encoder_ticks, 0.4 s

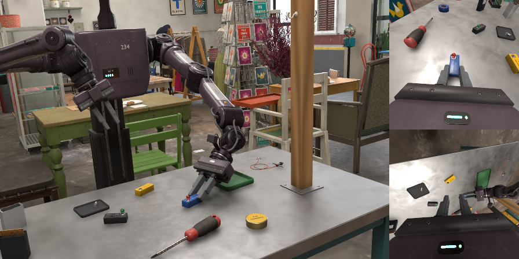R joints 90 61 -77 115 -76 5 150, 494 -162 1083, 26 36 -89, 1 93 38, 24. L joints 68 5 -83 20 -39 37 -143, 706 -2 880, 26 -79 -55, -95 -31 0, 24. Torso joints 770. Camera 1601 -485 1337, -85 46 -25, 49 87 -7
3074,2737,1177,3357,1188,2109,3754,24,2819,2111,1100,2273,1599,2473,418,24,770

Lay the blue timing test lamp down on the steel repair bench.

3074,2737,1178,3357,1187,2109,3755,24,2818,2111,1101,2275,1598,2470,417,50,770
